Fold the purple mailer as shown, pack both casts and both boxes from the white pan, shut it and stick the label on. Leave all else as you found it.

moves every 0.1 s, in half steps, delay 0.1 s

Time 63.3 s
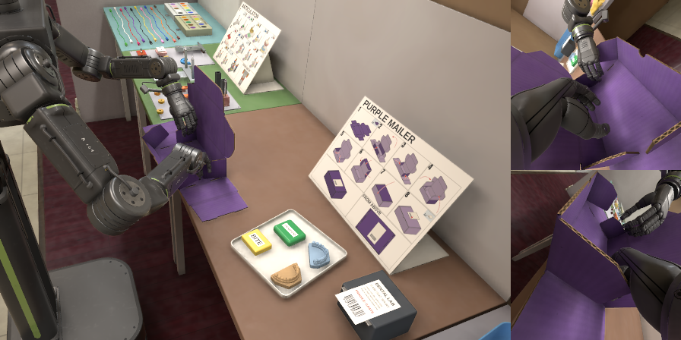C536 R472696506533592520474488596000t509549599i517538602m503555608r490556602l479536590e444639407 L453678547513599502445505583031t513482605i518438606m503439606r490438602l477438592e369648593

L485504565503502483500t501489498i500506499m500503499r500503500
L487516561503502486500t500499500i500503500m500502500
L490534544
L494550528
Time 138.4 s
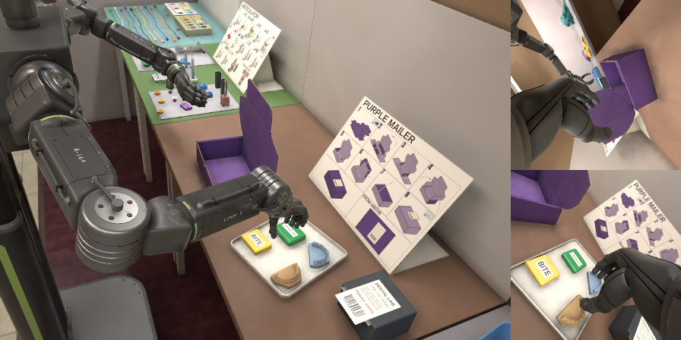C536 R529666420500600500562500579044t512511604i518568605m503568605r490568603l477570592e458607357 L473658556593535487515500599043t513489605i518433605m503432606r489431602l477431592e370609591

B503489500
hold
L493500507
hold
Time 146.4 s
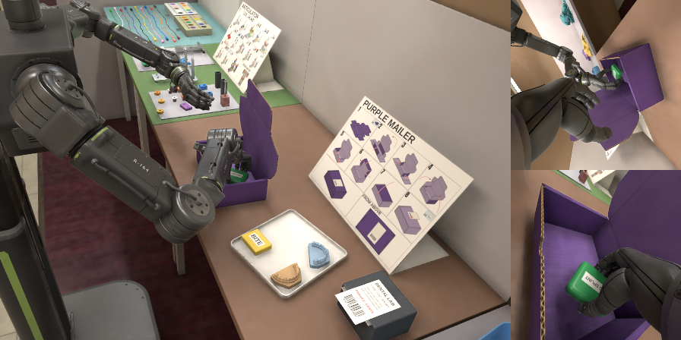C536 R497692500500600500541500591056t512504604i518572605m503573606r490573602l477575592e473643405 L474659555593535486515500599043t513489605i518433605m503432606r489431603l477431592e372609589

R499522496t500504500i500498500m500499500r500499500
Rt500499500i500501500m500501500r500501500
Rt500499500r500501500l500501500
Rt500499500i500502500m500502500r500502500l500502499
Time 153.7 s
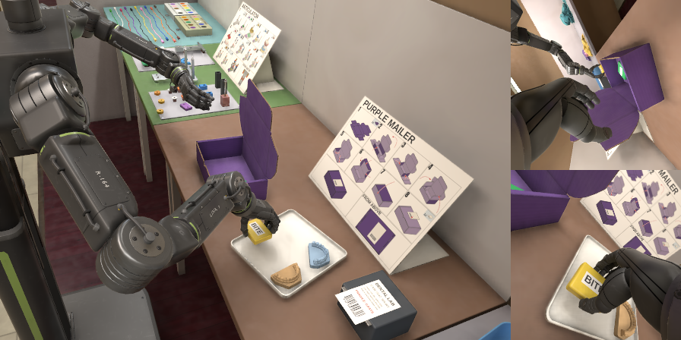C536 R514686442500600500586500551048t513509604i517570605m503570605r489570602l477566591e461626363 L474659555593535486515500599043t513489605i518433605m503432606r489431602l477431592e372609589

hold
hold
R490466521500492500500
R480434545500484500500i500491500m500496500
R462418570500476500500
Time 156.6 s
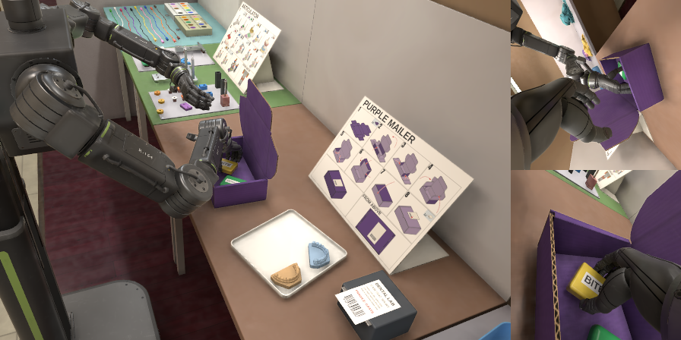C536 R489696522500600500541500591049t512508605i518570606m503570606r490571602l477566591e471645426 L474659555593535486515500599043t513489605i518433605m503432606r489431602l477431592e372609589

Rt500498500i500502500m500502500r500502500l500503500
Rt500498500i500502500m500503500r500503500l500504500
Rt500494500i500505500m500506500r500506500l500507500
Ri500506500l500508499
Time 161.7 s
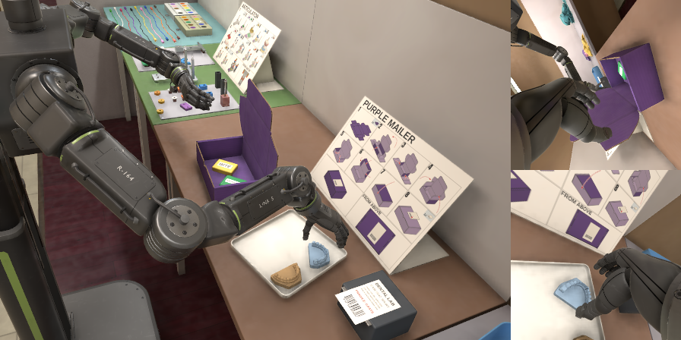C536 R554684434500600500600500497068t512499604i518579606m503579606r490580603l477581589e473633384 L474659555593535486515500599043t513489605i518433605m503432606r489431603l477431592e372609589

R499560496
R499540499
R496520499
R487508498
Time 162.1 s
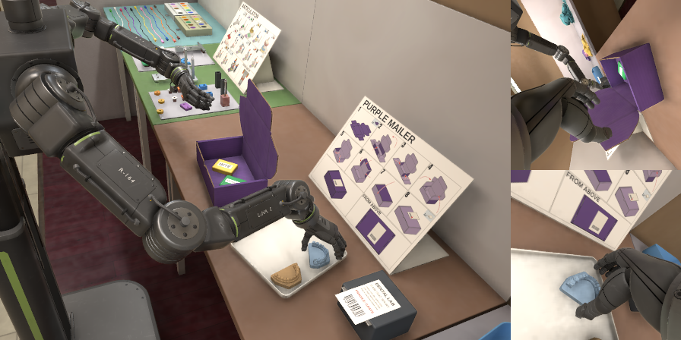C536 R554693433500600500600500496068t512499604i518579606m503579606r490580603l477581589e473636386 L474659555593535486515500599043t513489605i518433605m503432606r489431602l477431592e372609589

R479500498
R472498500
R469500500e492498483
R476510501e493500490
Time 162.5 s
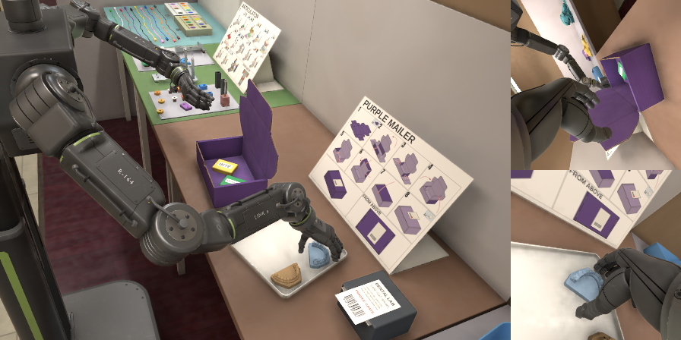C536 R551694433500600500600500496068t512499604i518579606m503579606r490580603l477581589e471636384 L474659555593535486515500599043t513489605i518433605m503432606r489431602l477431592e372609589

R486518500
R493518499
Ri499500500
Rt500505500m500494501r500496500l500489502
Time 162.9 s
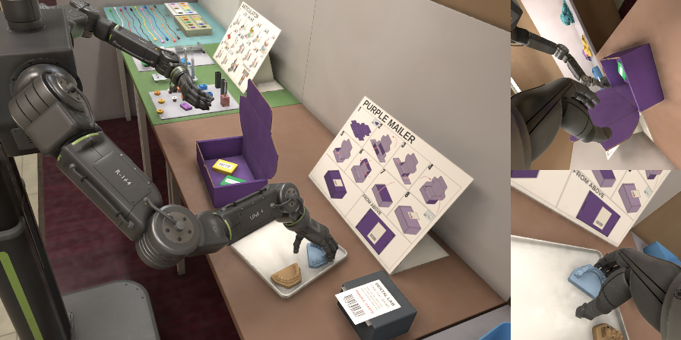C536 R549695434501600500600499496069t512499604i518581605m503581605r490580603l477581589e471636383 L474658555593535486515500599043t513489605i518433605m503432606r489431602l477431592e372609589

hold
Rt500505500l500490502
R497514497t500505500m501494501r500496500l500493500
Rt500505500r500496500l500494500
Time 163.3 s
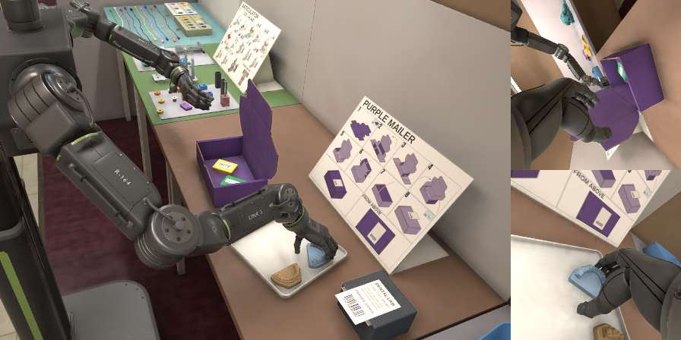C536 R549695434502600500600498496064t512504604i517580605m503580604r490577602l477569592e471636383 L474659555593535486515500599043t513489605i518433605m503432606r489431602l477431592e372609589

Rt500505500m501494501r500496500l500495500
Rt500504500r500496500l500494500
Rt500504500r500495500l500494500
Rt500504500m501498501l500495500
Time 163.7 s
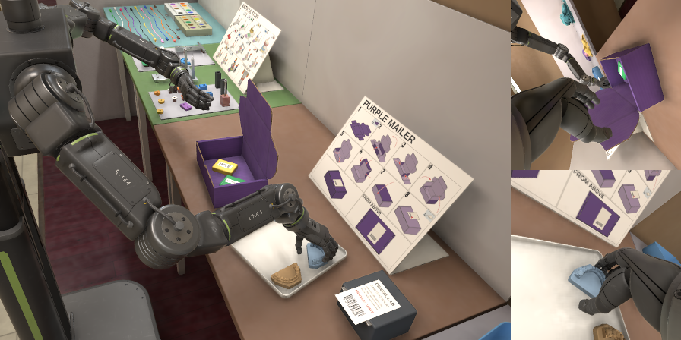C536 R549695434502600500600498496058t513509604i517580605m503580604r490572602l477562592e471636383 L474659555593535486515500599043t513489605i518433605m503432606r489431603l477431592e372609589

Rt500504500r500501500l500495500
Rt500504500l500495500
Rl500495500
Rt500503500l500495500
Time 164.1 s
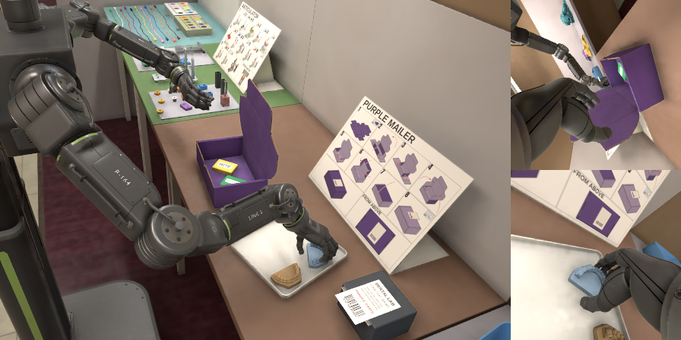C536 R549695434502600500600498496054t513514604i517580605m503580604r490573603l477556592e471636383 L474658555593535486515500599043t513489605i518433605m503432606r489431602l477431592e372609589

Rt500503500m500498501l500495500
Rt500503500l500495500
Rt500503500l500495500
Rt500503500l500495500
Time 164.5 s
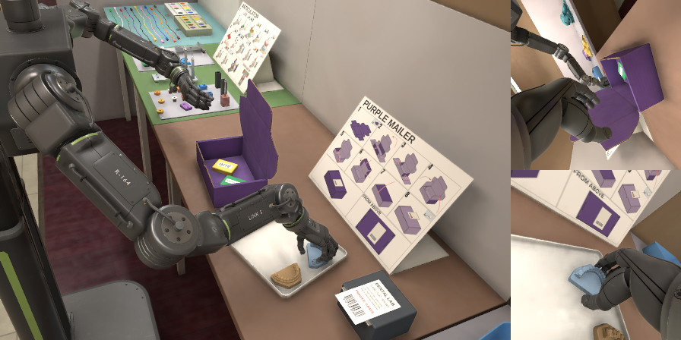C536 R549695434502600500600498496051t513517605i517581605m503580604r490573603l477550592e470636383 L474658555593535486515500599043t513489605i518433605m503432606r489431602l477431592e372609589

Rt500503500l500495500
Rt500503500l500496500
Rt500503500
Rt500503500
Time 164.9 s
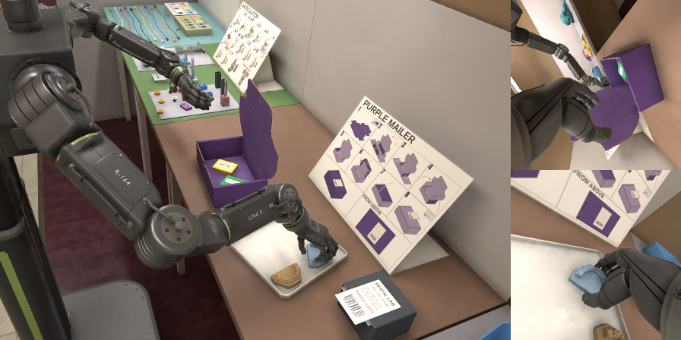C536 R549695434502600500600498496048t513520605i517581605m503580604r490573602l477544592e470636383 L474658555593535486515500599043t513489605i518433605m503432606r489431602l477431592e372609589

Rt500503500
Rt500503500
Rt500503500
Rt500503500
hold
Rt500503500
Rt500500499i500499500r500501500l498509502
Rt500505498i500496501m501496502l500532500
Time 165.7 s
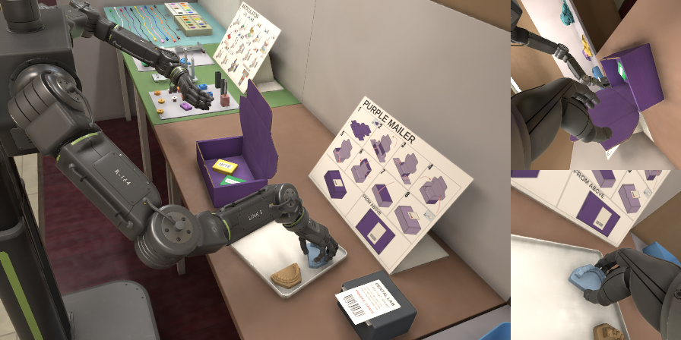C536 R549695434502600500600498496043t513525605i517581605m503581604r490573602l476544592e471636383 L474658555593535486515500599043t513489605i518433605m503432606r489431603l477431592e372609589

Rt500505498
R497506497
R497496497m501496501
R497476497t500504499i500496500r500499500
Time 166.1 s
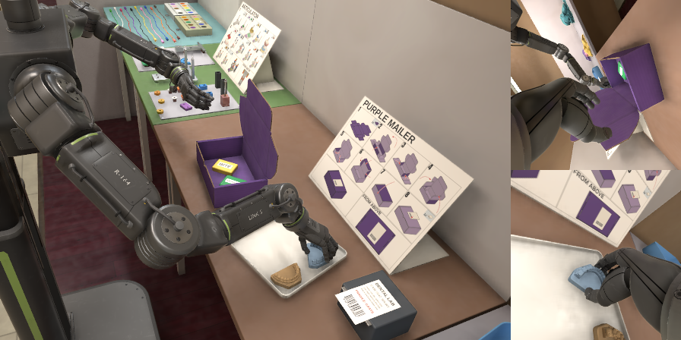C536 R549695434502600500600498496039t513528603i518580606m503580605r489574602l476575592e471636383 L474658555593535486515500599043t513489605i518433605m503432606r489431602l477431592e372609589

R497448497t500504499i500495500
R497436497m500497500
R496448499t500503499i500498500m500498500
Rt500504499i500497500m500498500r500499500l501500500
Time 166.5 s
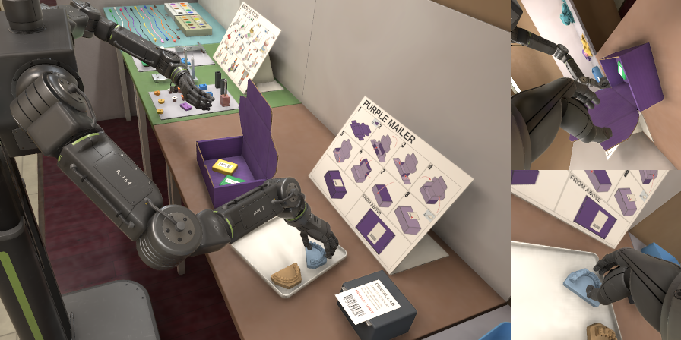C536 R549688433500600500600500496031t513532602i518575606m504576605r490573603l477575592e471633381 L474658555593535486515500599043t513489605i518433605m503432606r489431603l477431592e372609589

Rt499494502m500495500r500495500l500495500
Rm500495500
Rt500494502i500497499m500495500r500495500
Rm500495500r500495500l500496500
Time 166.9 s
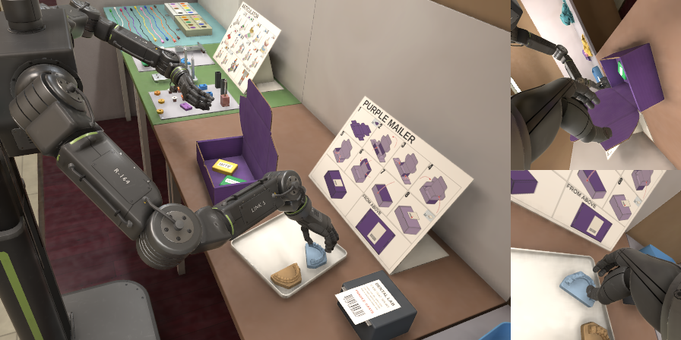C536 R549686433500600500600500496031t512528604i517572606m504571605r490569603l477570592e471633381 L474659555593535486515500599043t513489605i518433605m503432606r489431603l477431592e372609589

Ri500496500m500495500r500495500l500495500
Ri500495500m500495500r500495500
Ri500495500m500495500r500494500l500496500
Rt500501500i500495500m500495500r500494500l500495500
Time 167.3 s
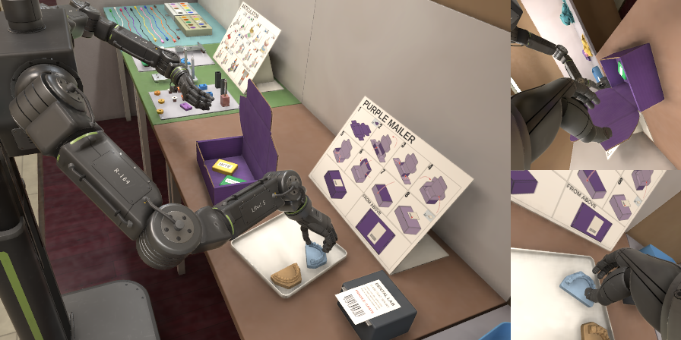C536 R549686433500600500600500496026t513528604i517567605m504566605r490563603l477566592e471633381 L474658555593535486515500599043t513489605i518433605m503432606r489431603l477431592e372609589

Ri500495500m500495500r500494500l500495500
Ri500495500m500495500r500494500l500495500
Rt500501500i500495500m500495500r500494500l500495500
Rt500502500i500495500m500495500r500494500l500495500
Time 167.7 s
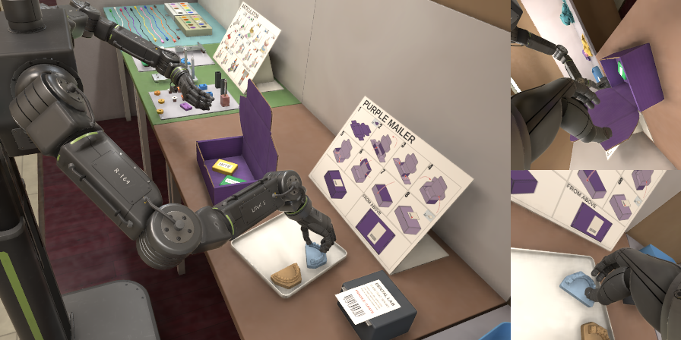C536 R549686433500600500600500496020t513528604i517561605m504560605r490556603l477560592e471633381 L474658555593535486515500599043t513489605i518433605m503432606r489431602l477431592e372609589

Ri500496500m500495500r500494500l500495500
Rt500502500i500495500m500495500r500494500l500495500
Rt500502500i500495500m500495500r500494499l500494500
Rt500502500i500495500m500495500r500494499l500494500
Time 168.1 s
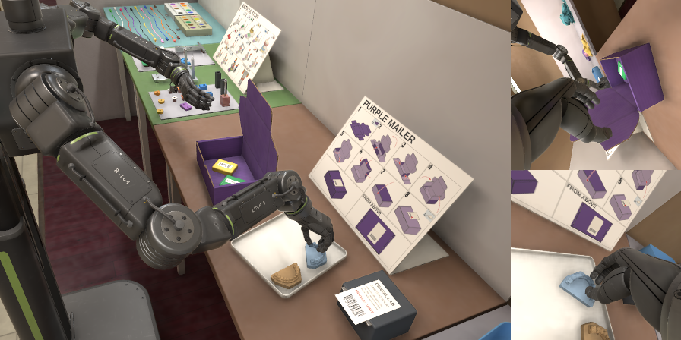C536 R549686433500600500600500496012t513530604i517556605m504554605r490548603l476554592e471633381 L474659555593535486515500599043t513489605i518433605m503432606r489431602l477431592e372609589

Rt500503500i500495500m500495500r500495500l500494500
Ri500495500m500495500l500494500
Rt500503500i500495500m500495500r500498500l501495500
Rt500503500i500495500m500495500
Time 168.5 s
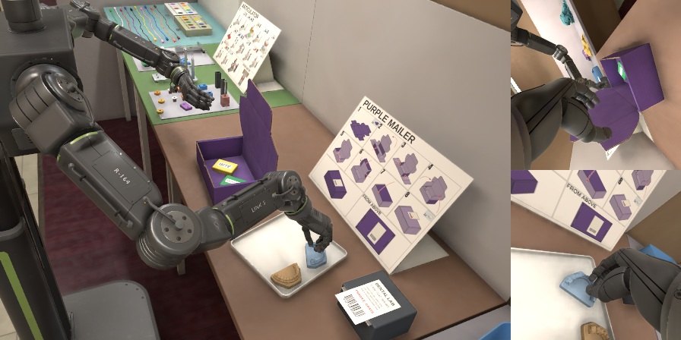C536 R549686433500600500600500496003t513533604i517550605m504548605r490543603l476546592e471633381 L474659555593535486515500599043t513489605i518433605m503432606r489431603l477431592e372609589

Rt499494500i500502500m500504500r500510500l500506500
R500500500497500500500t499487500i500509500m500511500r500514500l500512500
R501500501494500500500t500482501i500515500m500514500r500517500l500519500
R501502501492500500500t500481500i500518500m500515500r500516500l499516501
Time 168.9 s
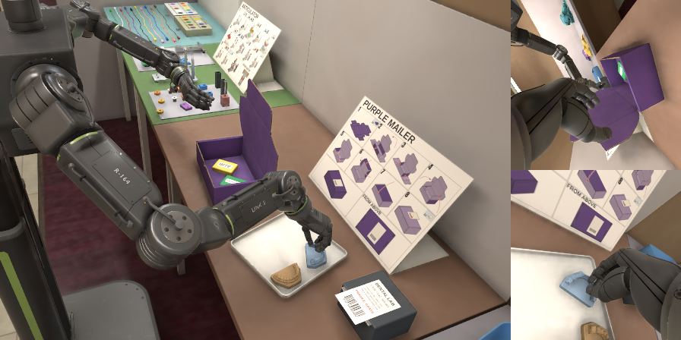C536 R549686433500600499600500496013t512527604i517552605m504552605r489552602l477552592e472633381 L474659555593535486515500599043t513489605i518433605m503432606r489431603l477431592e372609589

R501502501492500500500t500481500i500519500m500516500r500516500l498520500
R501502501492500500500t500482500i500518500m500519500r500519500l500516498
R503502503492500500500m500515500l502510498
R503502503492500500500l502506498
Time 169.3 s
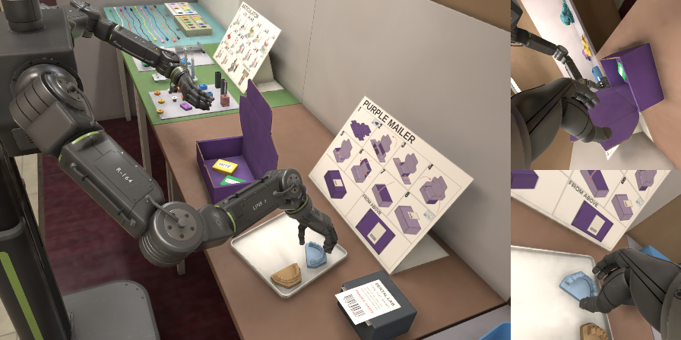C536 R549687434500600495600500496056t512505605i517575606m504572606r489573603l476575592e473633383 L474659555593535486515500599043t513489605i518433605m503432606r489431602l477431592e372609589

R503502503492500500500
R501502501492500500500
R501502501492500500500
R501502501492500500500
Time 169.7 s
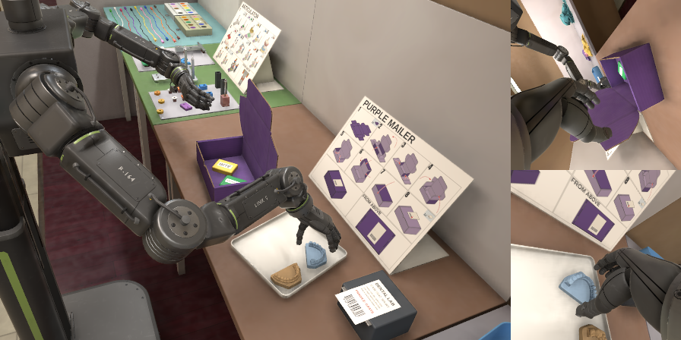C536 R550687434500600490600500496065t513500605i517578606m504578605r489578602l477579590e473634385 L474659555593535486515500599043t513489605i518433605m503432606r489431602l477431592e372609589

R503502503492500500500
R503502503492500500500
R501502501492500500500
R501502501492500500500
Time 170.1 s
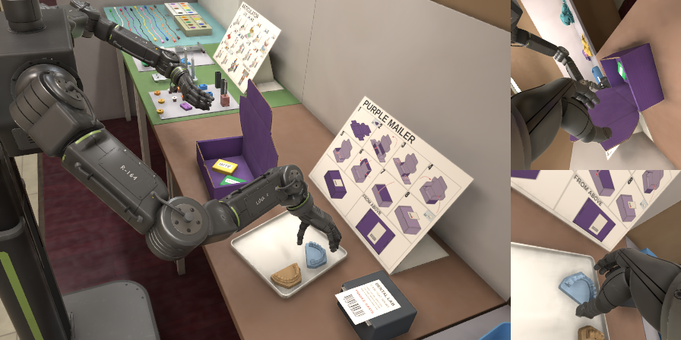C536 R551688434500599486600500496065t513500605i517578606m504578605r489578602l477579590e474634387 L474659555593535486515500599043t513489605i518433605m503432606r489431603l477431592e372609589

R501502501492500500500
R503502503492500500500
R503502503493500501500
hold
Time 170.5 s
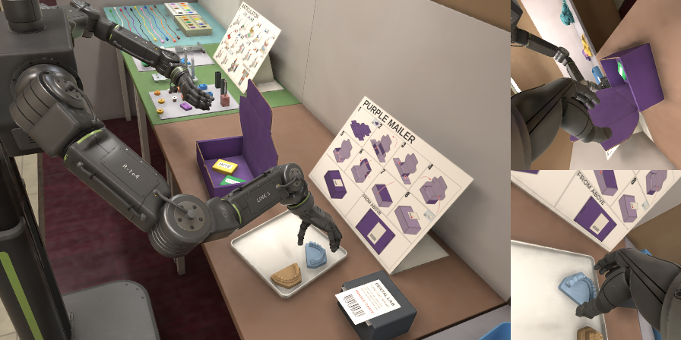C536 R551688435499598481600500496065t513500605i517578606m504578605r489578602l477579590e475634390 L474659555593535486515500599043t513489605i518433605m503432606r489431602l477431592e372609589

R500500500497500500500
R499500499
hold
hold
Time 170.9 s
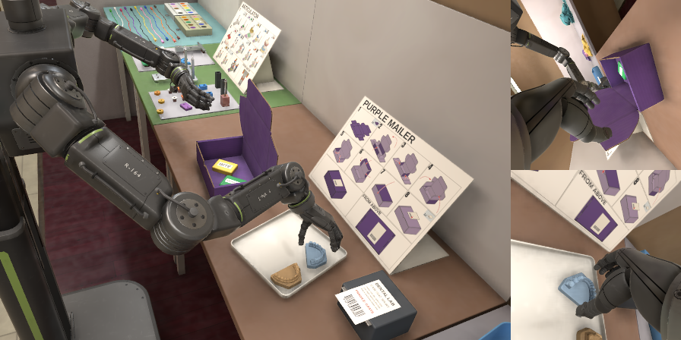C536 R551689435499598479600500496065t513500605i517578606m504578605r489578602l477579590e476634390 L474659555593535486515500599043t513489605i518433605m503432606r489431602l477431592e372609589

R496520499
R496540499
R496550499
R497544500
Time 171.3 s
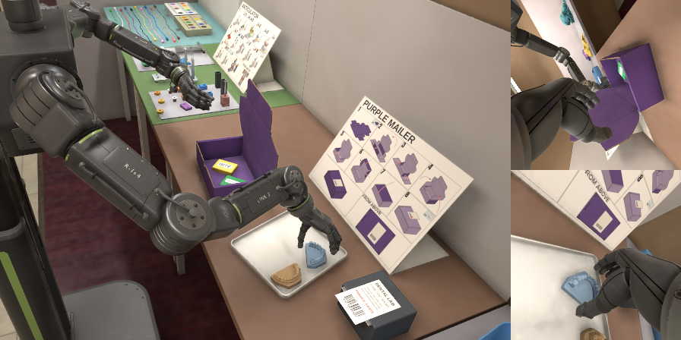C536 R551693435499598479600500496065t513500605i517578606m504578605r489578602l477579590e475636391 L474659555593535486515500599043t513489605i518433605m503432606r489431603l477431592e372609589

hold
R497514500
hold
Rt500501500i500498500m500497500r500498500l500497501
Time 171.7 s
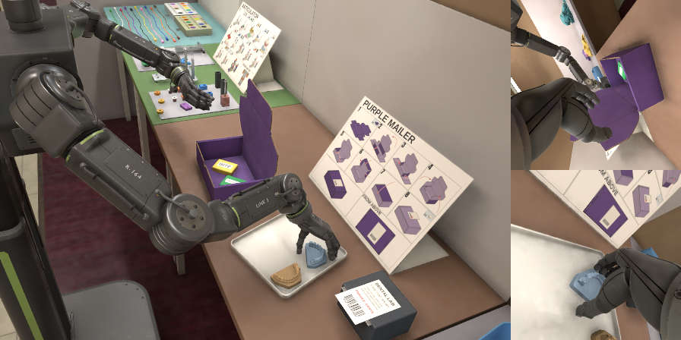C536 R551697435499598479600500496065t513500605i517578606m504578605r489578602l477579590e474637393 L474659555593535486515500599043t513489605i518433605m503432606r489431603l477431592e372609589

Rt500503500i500496500m500495500r500495500l500495501
R499498499l500495501
Rt500503500i500496500m500495500r500495500l500496500
Rt500503500i500496500m500495500r500495500l499498499
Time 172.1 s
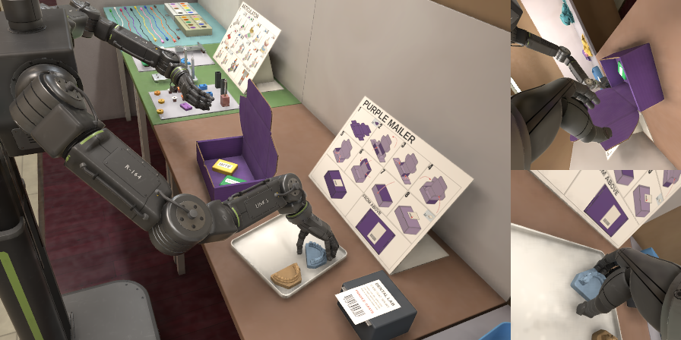C536 R551697435499598479600500496059t513503605i517575606m504573605r489573602l478571593e474637393 L474659555593535486515500599043t513489605i518433605m503432606r489431603l477431592e372609589

Rt500503500i500496500m500495500r500495500l499500499
Rt500503500i500496500m500495500r500495500
Rt500503500i500496500m500495500r500495500l500498499
Rt500503500i500496500m500495500r500495500l500496500
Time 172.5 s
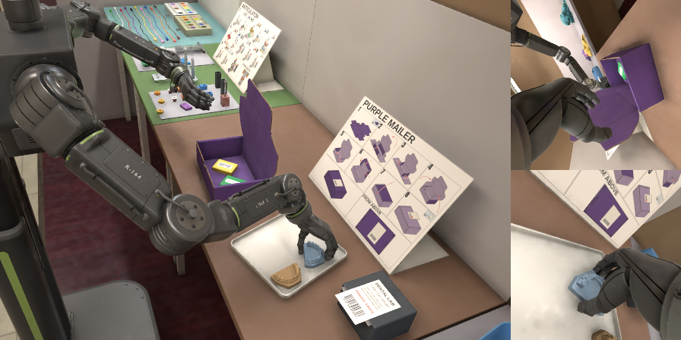C536 R551697435499598479600500496050t513506605i517570606m504568606r489567602l477570592e474637392 L474659555593535486515500599043t513489605i518433605m503432606r489431603l477431592e372609589

Rt500504500i500495500m500497500r500495500l500496500
Rt500499500i500495500m500500499r500495500l500495500
Ri500495500r500495500
Rt500504500i500499500m500498500r500499500l500497500
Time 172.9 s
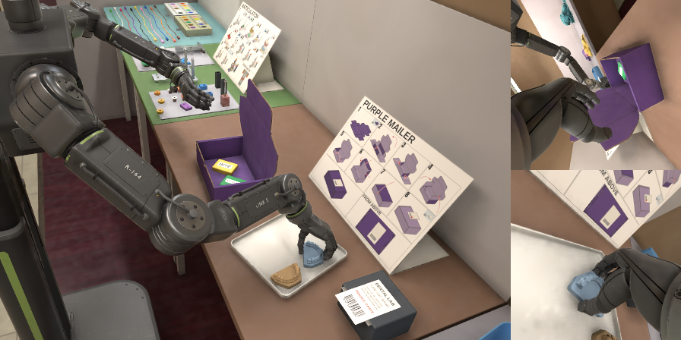C536 R551697435499598479600500496049t513505605i517566606m504567605r489562602l477564592e474637392 L474659555593535486515500599043t513489605i518433605m503432606r489431602l477431592e372609589

Rt500514499i500497499m500496499r500499500
Rt501522498i500494499m500494499r500498500
Ri500492499r500498499
Rt500520498i500490499m500493499r500497499l500498500
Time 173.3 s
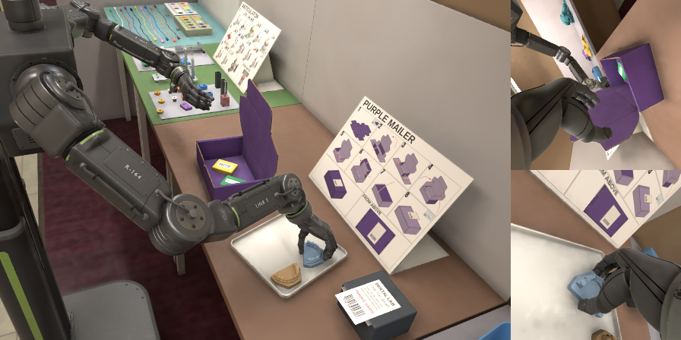C536 R551697435499598479600500496046t514508605i517566605m504566605r489563603l477563592e474637392 L474659555593535486515500599043t513489605i518433605m503432606r489431602l477431592e372609589

hold
Ri500489498
Rt499519497
R499498499
R499488499
R499474499
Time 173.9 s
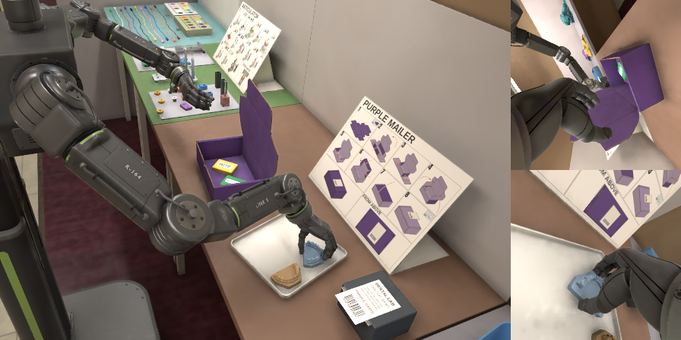C536 R551697435499598479600500496045t513508605i517565605m503565605r489562602l477561592e474637392 L474659555593535486515500599043t513489605i518433605m503432606r489431603l477431592e372609589

R499448499
R499432499
R499438499
hold
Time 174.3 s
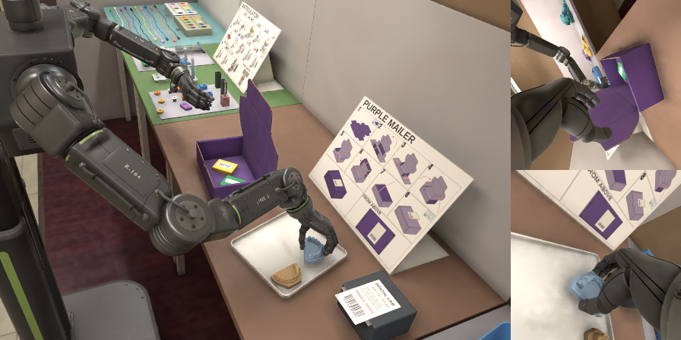C536 R551689435499598479600500496045t513508605i517565605m503565605r489562602l477561592e475635390 L474659555593535486515500599043t513489605i518433605m503432606r489431602l477431592e372609589

hold
hold
hold
hold
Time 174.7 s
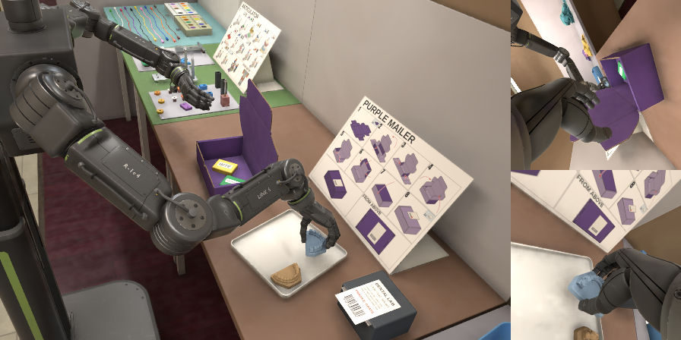C536 R551686435499598479600500496045t513508605i517565605m503565605r489562602l477561592e475634390 L474659555593535486515500599043t513489605i518433605m503432606r489431603l477431592e372609589

R484462521500486500500
R466430542500474500500e507476482
R431422559500462500500
R400436561500460500500
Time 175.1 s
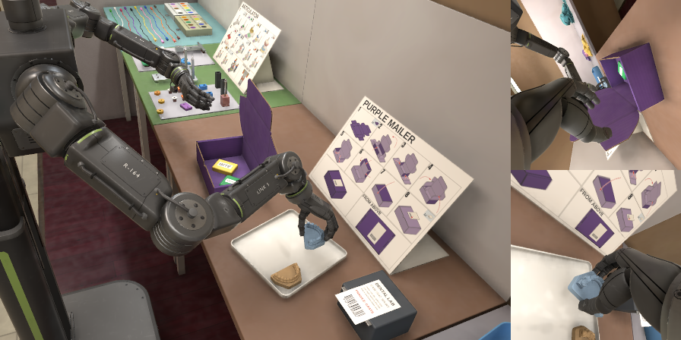C536 R547679440502598479600500506045t513508605i517565605m503565605r489562602l477561592e476632387 L474659555593535486515500599043t513489605i518433605m503432606r489431603l477431592e372609589

R375456558500458500500e491474453
R362470556500458500500e498460455
R355480552500458503500e505450459
R354484553500458503500e509454472
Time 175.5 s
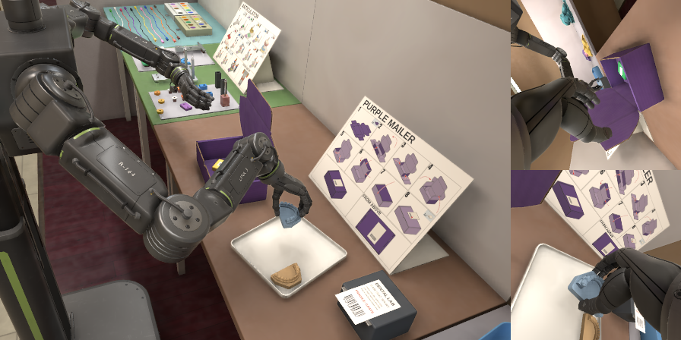C536 R528673449507598480596498528045t513508605i517565605m503565605r489562602l477561592e475627380 L474658555593535486515500599043t513489605i518433605m503432606r489431602l477431592e372609589

R359488562500458503500e518458493
R369488578500458503500e531462520
R391490598500456503500e545464551
R415494616500456503500e557460581
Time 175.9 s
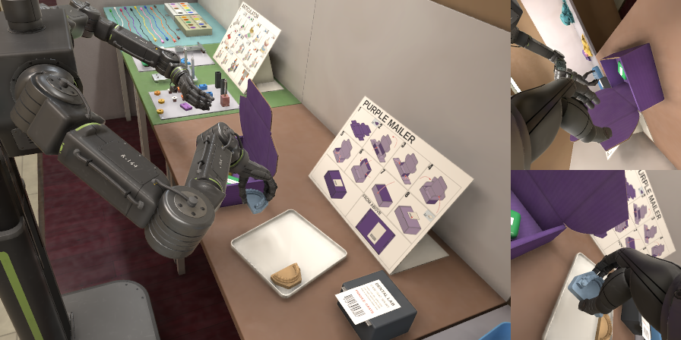C536 R508671460511598482588499548045t513508605i517565605m503565605r489562602l477561592e478621381 L474658555593535486515500599043t513489605i518433605m503432606r489431602l477431592e372609589

R439496632500456503500e562454607
R456496641500458500500e558458622
R466496645500458500500e545472626
R470502644500460500500e530490622
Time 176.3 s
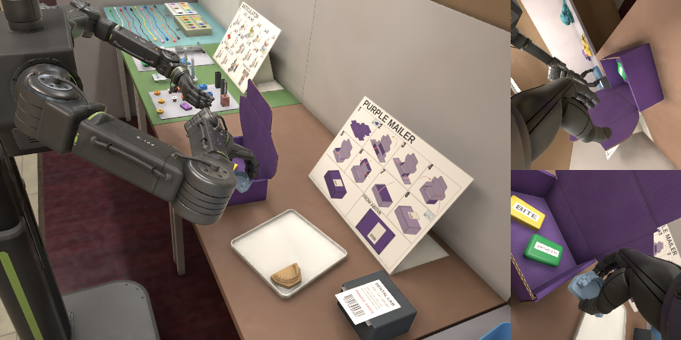C536 R501671482514598484574500567045t513508605i517565605m503565605r489562602l477561592e487615398 L474659555593535486515500599043t513489605i518433605m503432606r489431603l477431592e372609589

R475524626501464501500e513512610
R479552602501472501500e500528592
R487576566501482501500
R493586535
